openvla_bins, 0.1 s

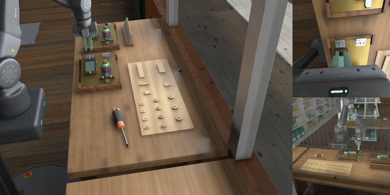R -282 -243 1525, 4 80 60, 99 -13 10, 14. Base. Camera 815, -4 -79 -61

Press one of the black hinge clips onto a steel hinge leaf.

127 133 135 129 127 128 16 128 128 128
